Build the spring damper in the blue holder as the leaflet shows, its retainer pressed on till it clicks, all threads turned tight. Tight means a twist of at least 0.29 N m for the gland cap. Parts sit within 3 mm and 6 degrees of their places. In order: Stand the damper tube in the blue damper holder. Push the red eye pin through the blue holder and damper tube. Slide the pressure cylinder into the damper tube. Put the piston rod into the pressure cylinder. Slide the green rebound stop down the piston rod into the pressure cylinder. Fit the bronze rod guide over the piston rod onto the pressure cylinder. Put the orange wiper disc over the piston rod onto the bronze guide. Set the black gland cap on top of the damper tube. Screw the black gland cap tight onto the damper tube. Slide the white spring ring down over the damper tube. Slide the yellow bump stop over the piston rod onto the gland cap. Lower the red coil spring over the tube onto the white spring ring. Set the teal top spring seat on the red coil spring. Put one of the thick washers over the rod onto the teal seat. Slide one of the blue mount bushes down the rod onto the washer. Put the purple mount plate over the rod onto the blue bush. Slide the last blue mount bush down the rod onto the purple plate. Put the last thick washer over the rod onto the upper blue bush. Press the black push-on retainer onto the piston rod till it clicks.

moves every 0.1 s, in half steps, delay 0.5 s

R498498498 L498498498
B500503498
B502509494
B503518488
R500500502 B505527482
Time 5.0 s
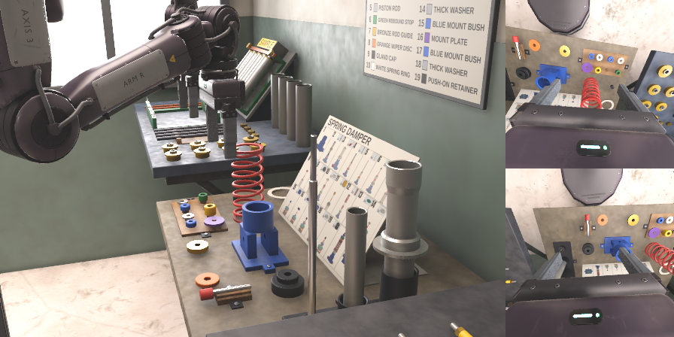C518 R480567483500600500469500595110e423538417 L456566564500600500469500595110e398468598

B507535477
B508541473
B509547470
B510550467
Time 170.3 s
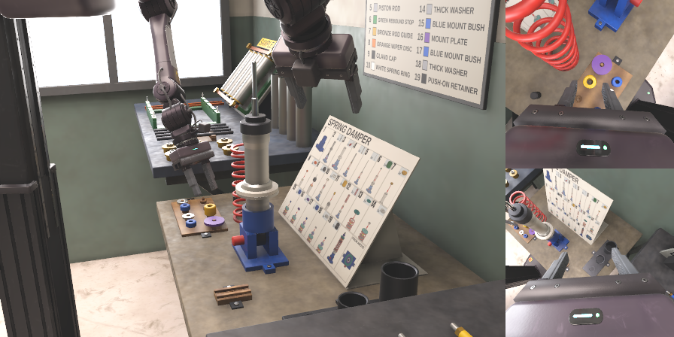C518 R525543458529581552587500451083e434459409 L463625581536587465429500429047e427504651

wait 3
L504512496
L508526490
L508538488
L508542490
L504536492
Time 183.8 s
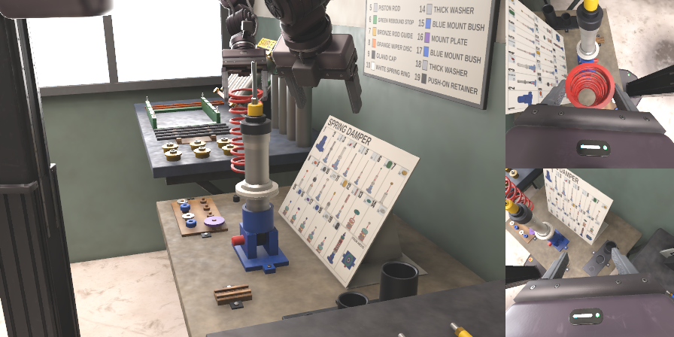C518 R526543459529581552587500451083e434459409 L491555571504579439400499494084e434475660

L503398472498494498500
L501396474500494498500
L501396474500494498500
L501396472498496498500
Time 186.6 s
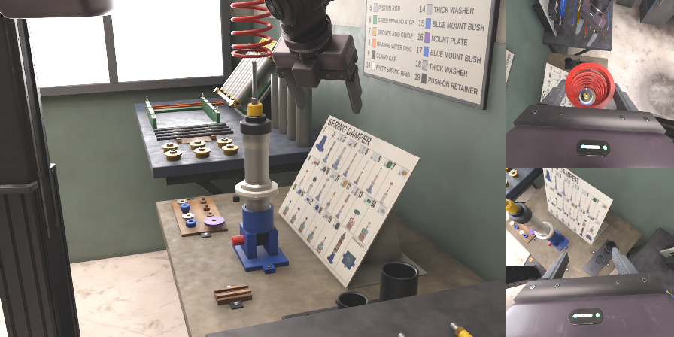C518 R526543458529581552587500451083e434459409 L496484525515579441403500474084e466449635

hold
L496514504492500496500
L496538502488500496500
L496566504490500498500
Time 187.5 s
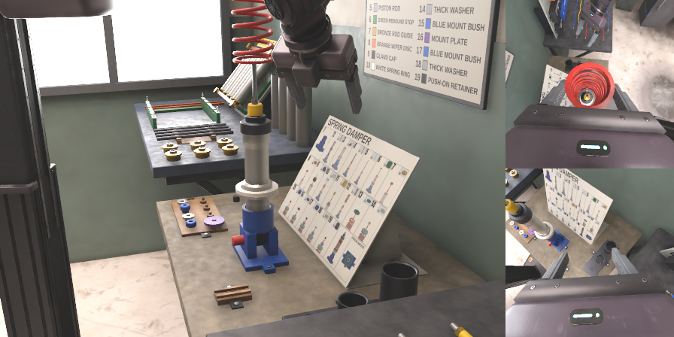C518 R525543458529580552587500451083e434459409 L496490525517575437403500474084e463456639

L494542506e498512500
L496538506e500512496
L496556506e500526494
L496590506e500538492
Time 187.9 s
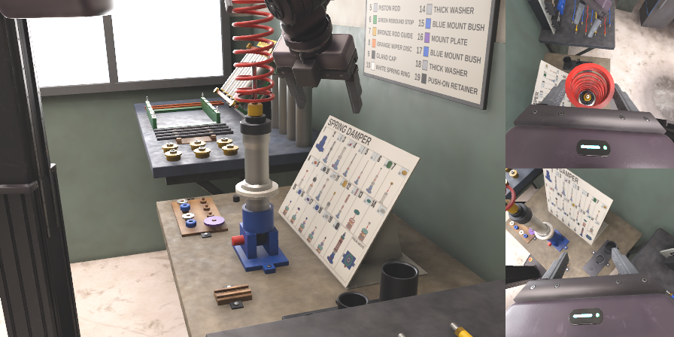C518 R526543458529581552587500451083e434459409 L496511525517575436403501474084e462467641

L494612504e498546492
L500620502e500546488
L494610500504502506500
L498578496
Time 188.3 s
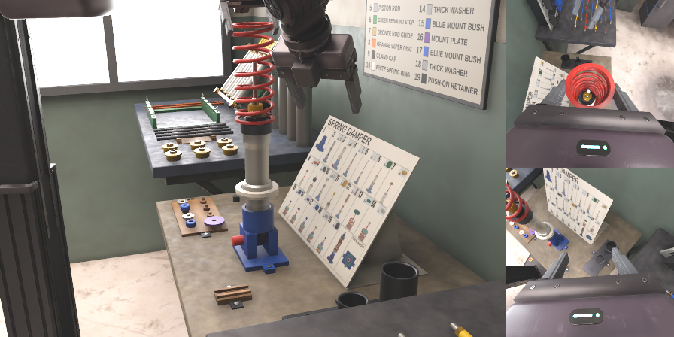C518 R525543459530580552587500451083e434458409 L496519525518573434403500474084e461470642

L492550502
L488534508
L492524506
L496522506
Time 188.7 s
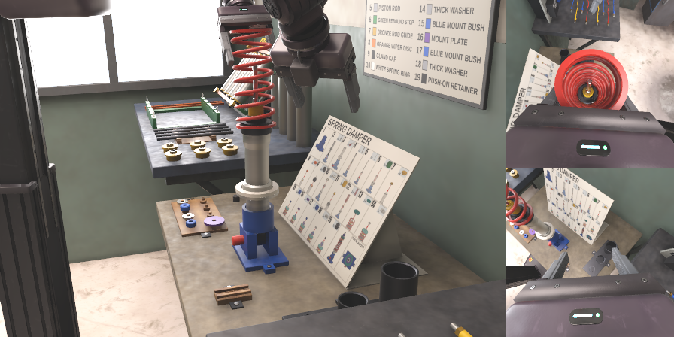C518 R526544458529581551587500450083e435459410 L496541526517575436403500474084e461479640

L496514504
hold
hold
hold
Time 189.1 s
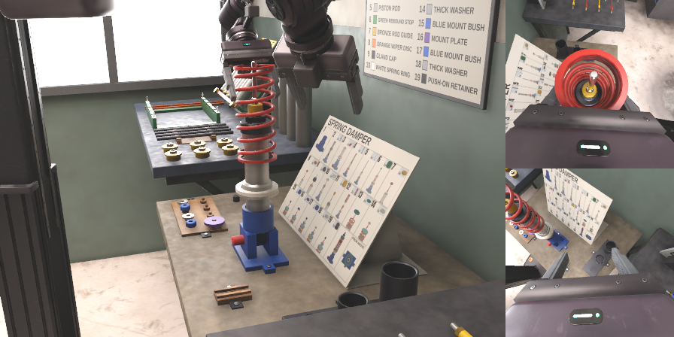C518 R525543458529580552587500451083e434459409 L496552525518575436403501474084e460484639

L494494506
L496498504502500502500
L496504502504500502500
L496508502504500502500
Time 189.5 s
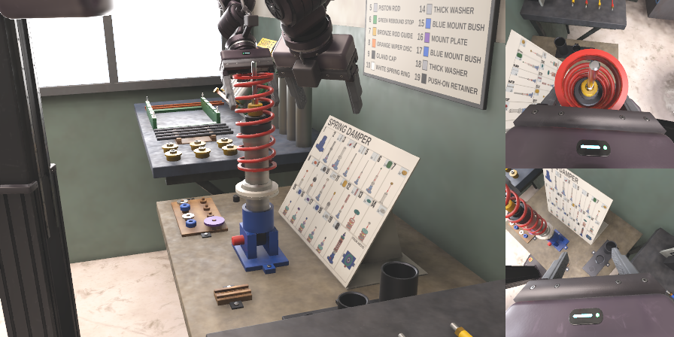C518 R526544458529581552587500451083e434459409 L496556525517575436403500474084e460485639

L496506502504500502500
L496508504504500502500
L496510504504500502500
L496508504
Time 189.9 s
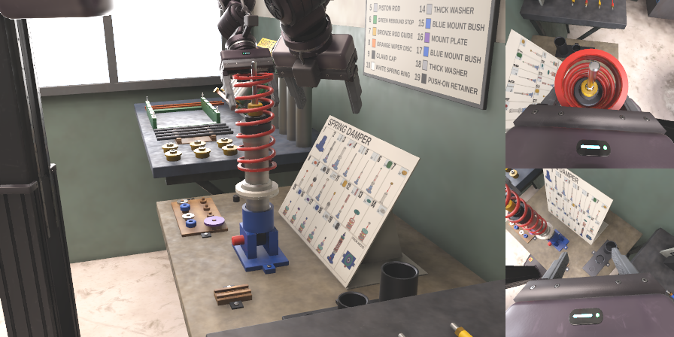C518 R525543458529580552587500451083e434459409 L496556525517576437403500474084e460485638

L496506504
L496506506
L496506506
L496506504
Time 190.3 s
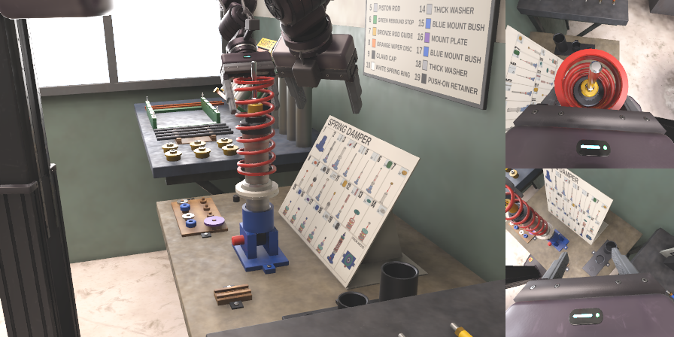C518 R526543458529580552587500451083e434459409 L496559524517578439404500474084e462486636

L496506504
L496506504
L494506504
L496506504
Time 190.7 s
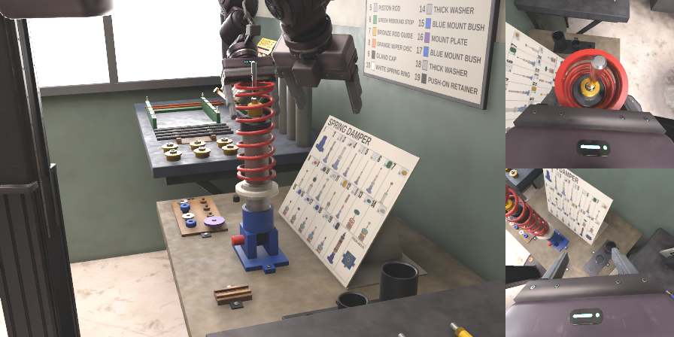C518 R526543458529580552587500451083e434459409 L496561524516578439403500474084e461487636

L496510506
L496510506
L496506504
L496504504
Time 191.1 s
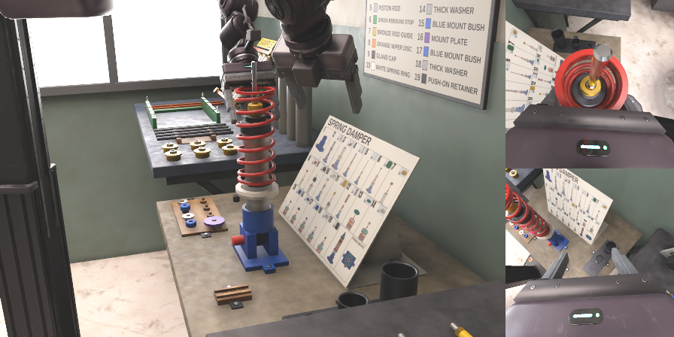C518 R526543458529580552587500451083e434459409 L496564524516578439403500474084e461488636

L494500506
hold
hold
L496500504500500500517
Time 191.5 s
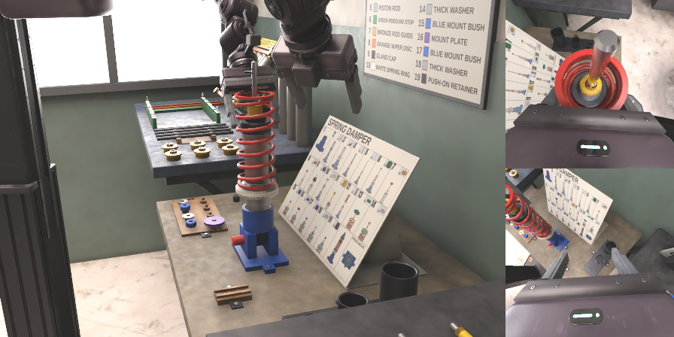C518 R526543458529580552587500451083e434459409 L497566524516578440403500474084e461489635

hold
hold
hold
hold
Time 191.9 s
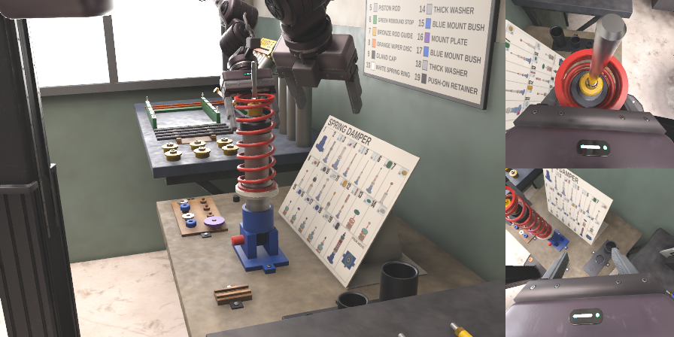C518 R526543458529580552587500451083e434459409 L497567524517578440404500474084e461489635

hold
hold
L494490514
L489474532
L485462556
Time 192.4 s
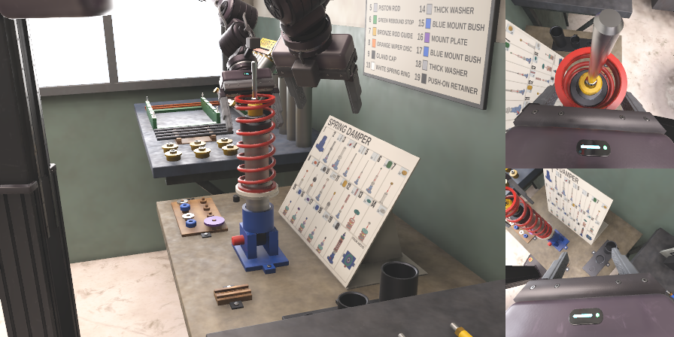C518 R525543458529580552587500451083e434459409 L496567525517578440403500474101e461489635

L484456576
L490468594
L500492602502502500500
L508510604
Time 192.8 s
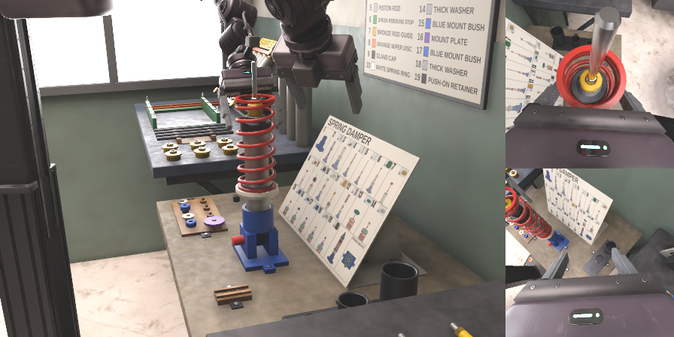C518 R526544458529580552587500451083e434459409 L495565528517578440404500474101e459488638

L511516606502500502500
L511520606
L512520604502500500500
L510520604502500500500
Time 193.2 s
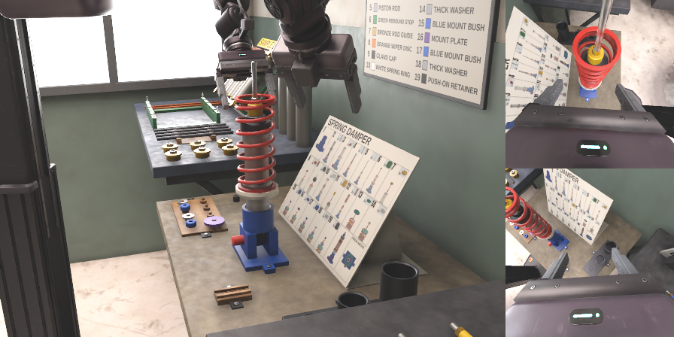C518 R525543459529580552587500451083e434459409 L494559547517578440403501474101e448480652

L510518604e476482513
L512518604502500502500
L514518604
L510520600502500500500
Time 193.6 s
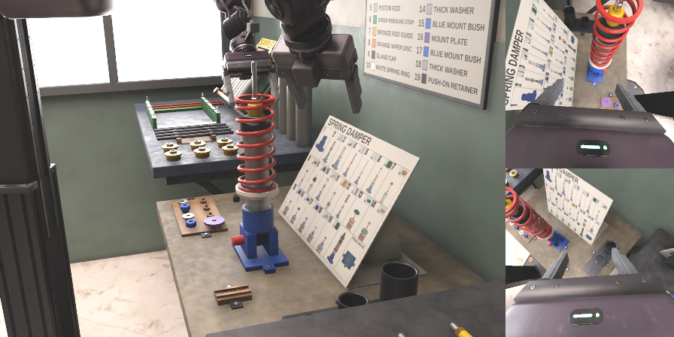C518 R526543458529581552587500451083e434459409 L497563571516579441403500474101e436476659

L510516592
L506512574502500500500
L505510556
L503506532502500500500
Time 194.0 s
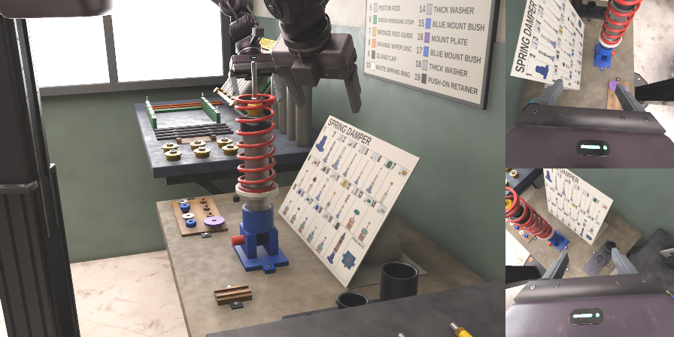C518 R525543459529581552587500451083e434459409 L500567594515580442403500474101e430473662

hold
L498498500
hold
hold
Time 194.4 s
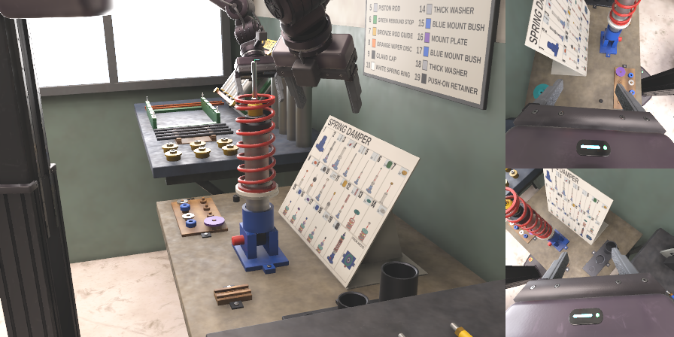C518 R525543459529581551587500451083e434459409 L502571611515580443403500474101e428472663

hold
hold
L500500496
hold
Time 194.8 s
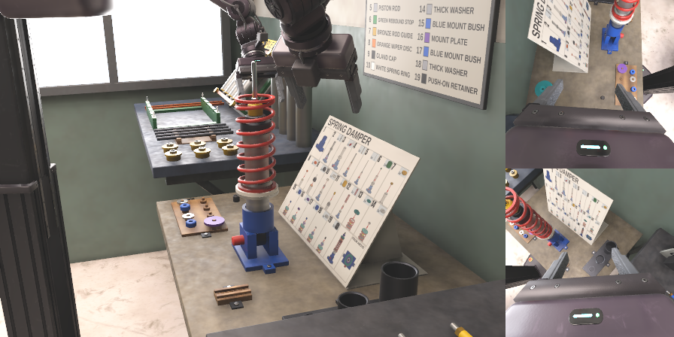C518 R525543459529581552587500451083e434459409 L503571612515581443403500474101e428472663

hold
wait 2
R496498496 L496498498 B500501500
R496498492 L496498492 B501504500
R496498488 L494498488 B501506500
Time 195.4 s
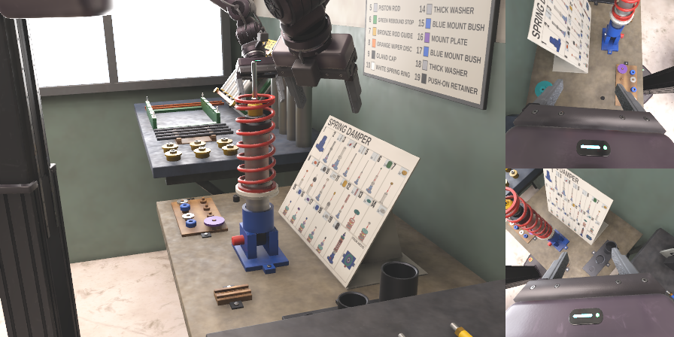C518 R526543459529581552587500451083e434459409 L503571612515581443403500474101e428472663

R496498488 L494500486 B501508500
R494498484 L494500484 B502510500
R492498480 L494498480 B503512500
R493498478 L495498476 B502513500
R493498474 L493500474 B502514500
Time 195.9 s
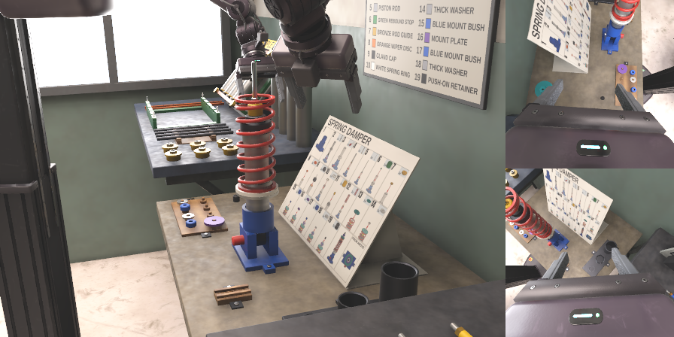C518 R525543458529580552587500451083e434459411 L503571612515581443403500474101e429472664

R491498472 L491498474 B503514499
R491498472 L491498472 B503514499
R493500472 L493500470 B503515500
R495500472 L493500472 B503515500
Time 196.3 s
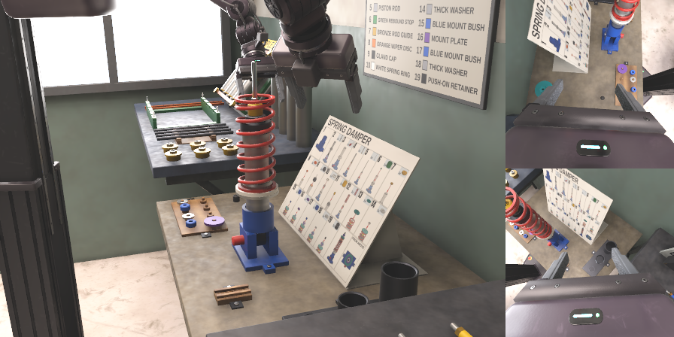C518 R526543459529580552587500451083e433459415 L503571612515581443403500474101e430473669

R495498476 L495498476 B502514500
R493498478 L495498476 B502513500
R491498478 L493498478 B502512500
R492498480 L492498480 B502510500
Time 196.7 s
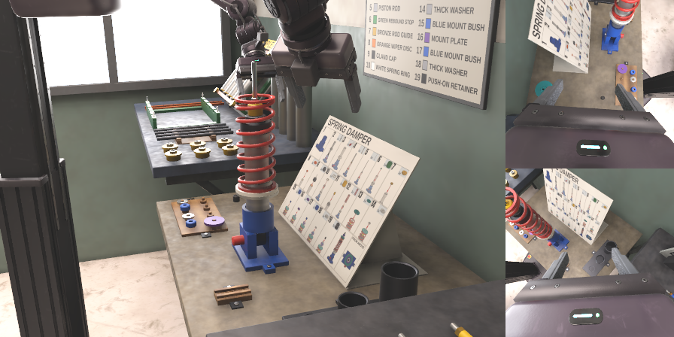C518 R525543458529580552587500450083e432459421 L503571612515581443403500474101e432474675

R496498484 L494498484 B502508500
R496498488 L496498488 B501507500
R496500492 L496498490 B501505500
hold
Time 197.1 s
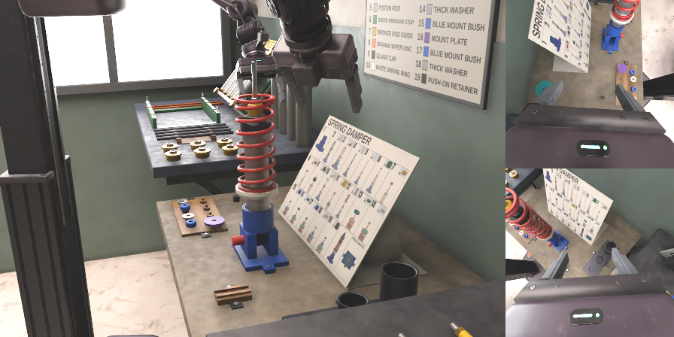C518 R525543459529581551587500450083e432460426 L503571612515581443403500474101e434474681

R496498498
hold
hold
hold
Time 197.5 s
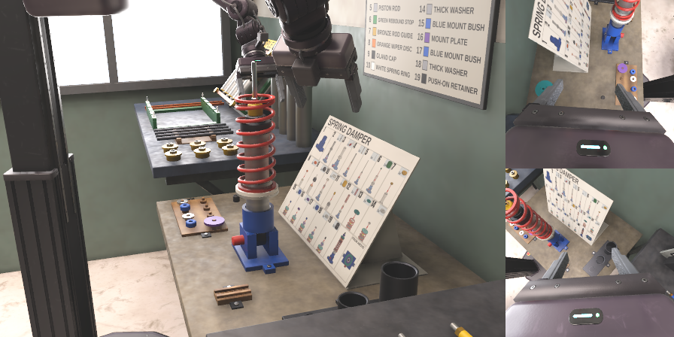C518 R526543459529581552587500450083e432460429 L503571613515581443403500474101e435475683

hold
hold
L498498502
Re504504502 Le504506498
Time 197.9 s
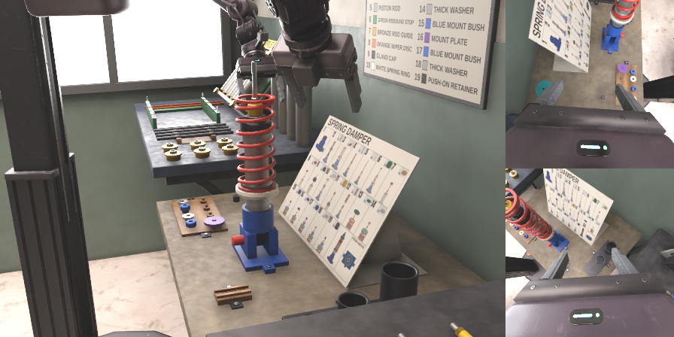C518 R526543459529581552587500450083e432460429 L503571613515581443403500474101e435475683

R496496500e502510500 Le500510500
Re502516500 Le498514502
Re502518500 Le496516504
Re502522500 Le496520504
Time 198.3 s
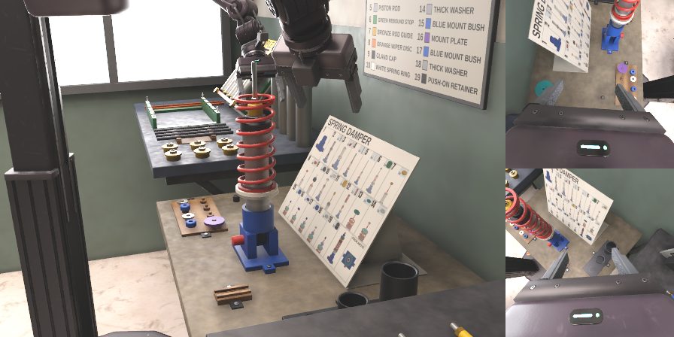C518 R526543459529581551587500450083e432460429 L503571613515581443403500474101e435475683

Re500526500 L498496500e494524504
Re502528500 Le494526504
Re502530500 Le494528504
Re502530502 Le494528504
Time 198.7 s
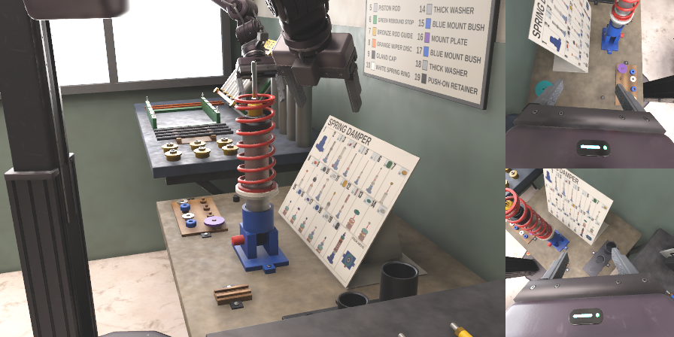C518 R525543459529581551587500450083e431463429 L503571613515581443403500474101e434477684

Re504534502 Le494532504
Re504534502 Le494534502
Re504530502 Le496530502
Re506530502 Le496530502
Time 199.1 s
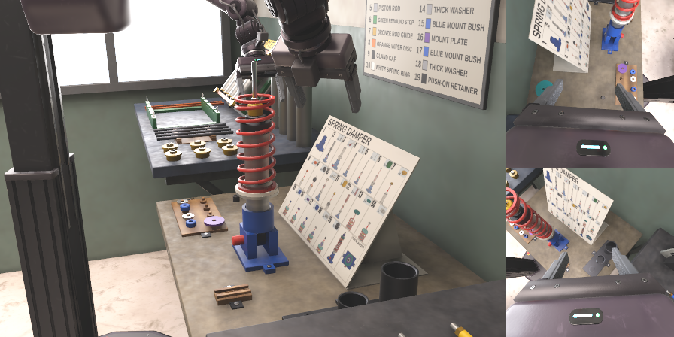C518 R525543459530581551587500450083e430469429 L503570613515581443403500474101e431483685

R498498502e506528502 L498500502e496532502
Re508524502 Le498528500
Re508520502 Le500524500
Re506514502 Le502518500
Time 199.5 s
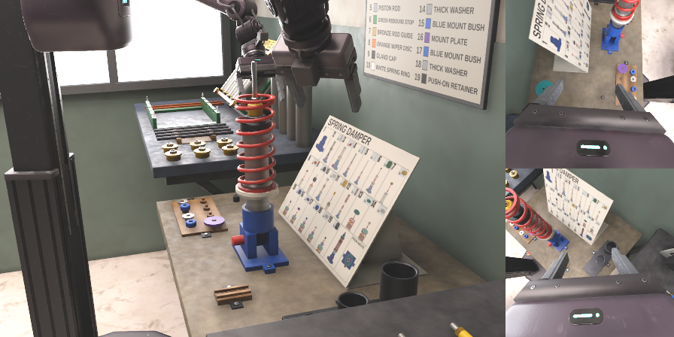C518 R525543459530580551587500450083e429477429 L503570613515581443403500474101e429489686

R498500502e506512502 L498500500e502516500
Re506508502 Le504510500
hold
hold
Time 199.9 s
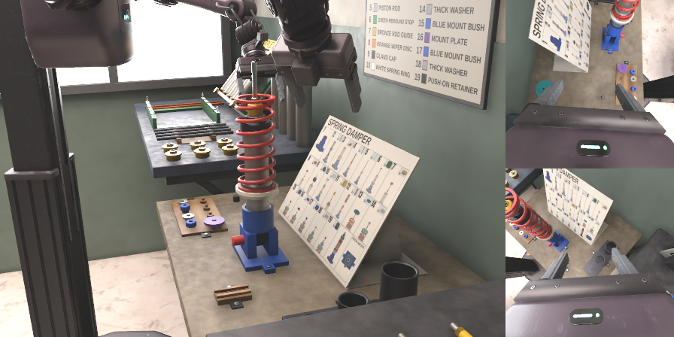C518 R526543459530580551587500450083e429483429 L503570613515581443403500474101e427495687

hold
hold
L508510502500492500460
L518520504500484500460
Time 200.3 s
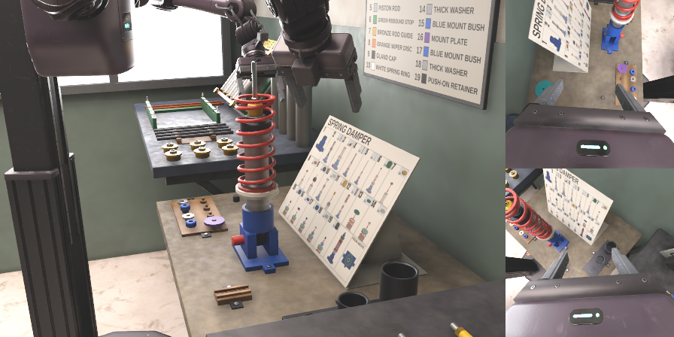C518 R526543459530580552587500450083e429485429 L503571613515581443403500474101e427497687

L528528509498478500460
L534534511498470498460
L538538511500468498463
L540540511500466500500
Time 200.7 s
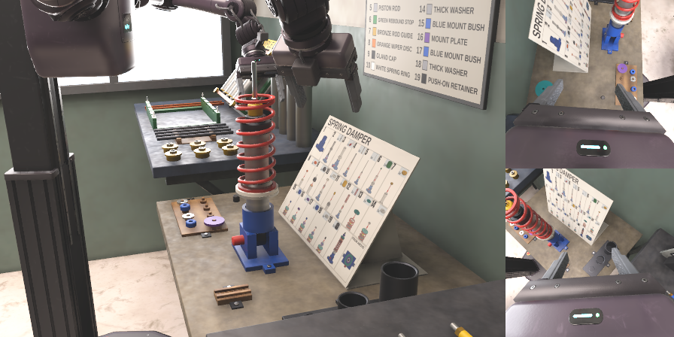C518 R526543459529580552587500450083e429485429 L504572613516581444404500472101e427497687

L542540511500464500500
L542540511500464498500
L542540511500466498500
L542542513500466498500
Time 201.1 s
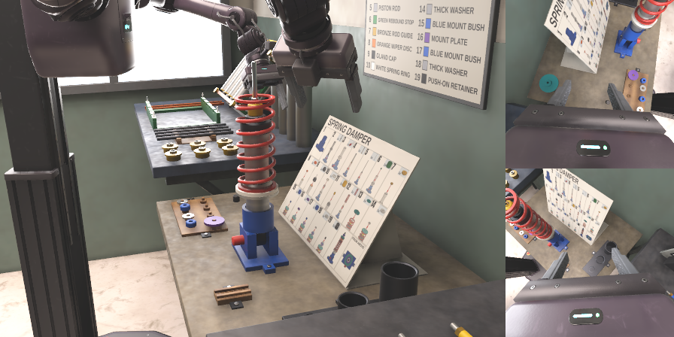C518 R526543459529581551587500450083e429485429 L511579615528580448412500453061e429499686

L540542513500464498500
L540540513500464498500
L540540513500464498500
L540540511500466498500
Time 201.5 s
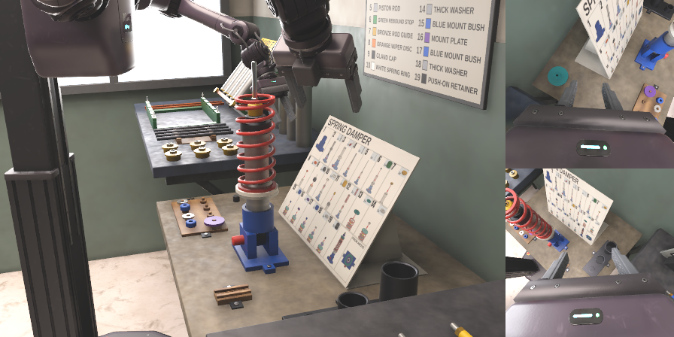C518 R526543459529581551587500450083e429485429 L521588617541580457428500431047e434503684

L540540511500466498500
L540540513500464498500
L540542513500464498500
L538542511500466500500
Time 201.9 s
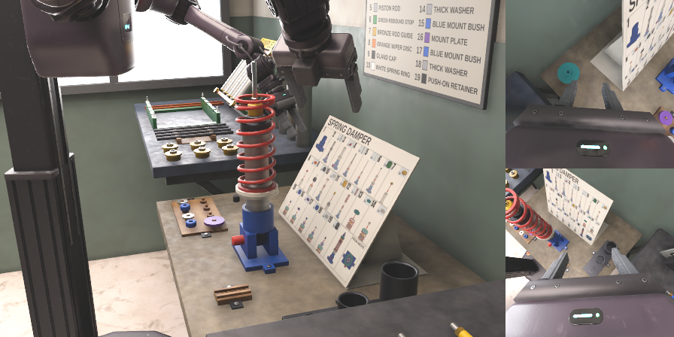C518 R526543459529581551587500450083e429485429 L531598620552580470449500414047e440509681

L536542511500466500500
L534544511500466498500
L530546511500466498500
L528546511500464498500
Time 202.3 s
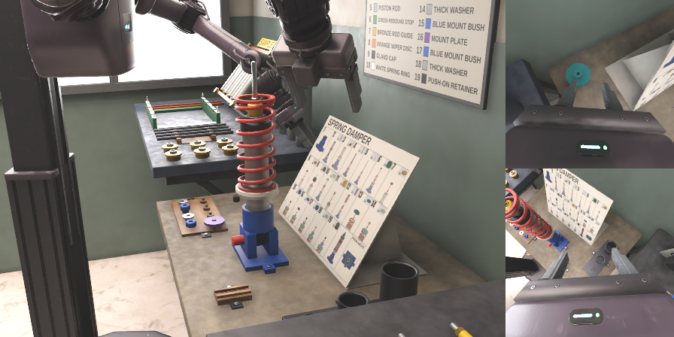C518 R526543459529581551587500450083e429485429 L540608622559579485474500403047e447516675

L522544509500468498500
L516540506500472498500
L510532506502478500500
R496498502 L506522504502484500500
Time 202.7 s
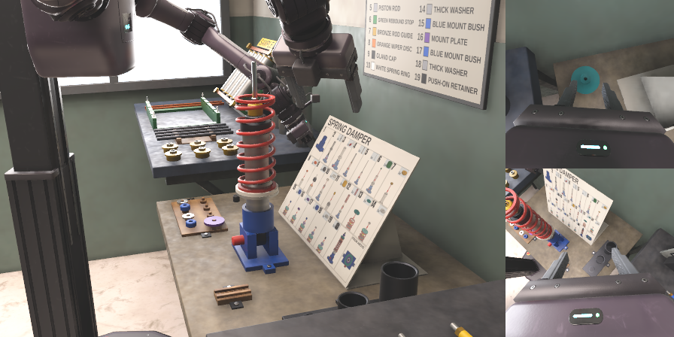C518 R526543459529581551587500450083e429485429 L549618624561579500500500400047e454524667

L500512502500492500500
hold
L498498502
hold
